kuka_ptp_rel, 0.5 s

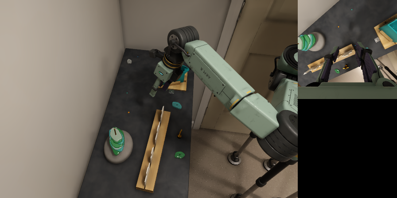R joints -73 109 72 117 76 86 -15, 682 65 172, 26 -1 -97, -52 -84 -13, 47. Torso joints 608. Camera 634 617 840, 9 -60 -80, -99 -15 0

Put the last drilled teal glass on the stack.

PTP_REL {A1 -3.10, A2 -1.07, A3 5.70, A4 21.06, A5 14.02, A6 -9.48, A7 -26.53}
